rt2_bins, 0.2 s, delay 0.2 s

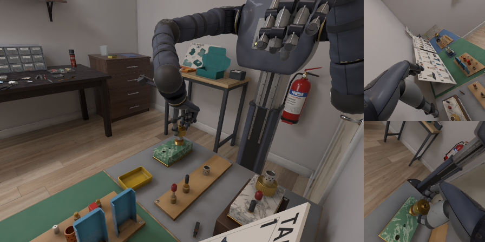R 493 -107 94, 0 0 -100, -99 -16 0, 34, tips 15 23 124, 24 72 125, 6 72 125, -10 42 56, -22 42 51. L 610 165 387, 17 0 -99, -99 0 -17, 96, tips 15 12 123, 21 -106 124, 4 -106 125, -13 -107 122, -28 -104 102. Camera 940 249 404, -71 -56 -44, -64 76 7

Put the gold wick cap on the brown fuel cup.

0 129 128 121 128 128 128 205 128 128 128 128 128 128 128 128 128 128 128 128 128 128 128 128 128 128 128 128 128 0 128 128 128 128 128 128 128 128 128 128 128 128 128 128 128
